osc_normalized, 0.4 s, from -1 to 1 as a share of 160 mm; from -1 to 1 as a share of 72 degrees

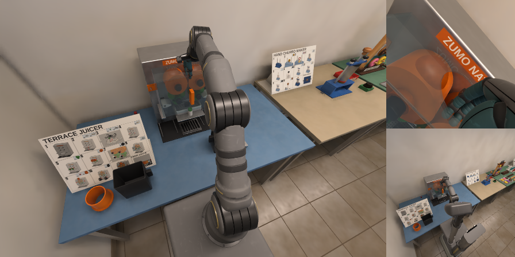R 621 -79 400, -2 -1 -100, 100 -3 -2, 22, tips 12 24 105, 17 58 105, 3 58 105. Base. Camera 10 131 786, 60 -23 -77, -36 -93 0

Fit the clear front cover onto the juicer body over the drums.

[-0.001, 0.002, 0.004, 0.000, 0.000, 0.000, 0.37, -0.010, -0.114, 0.028, 0.002, 0.062, 0.011, -0.001, 0.037, 0.011, 0.000, 0.000, 0.000]
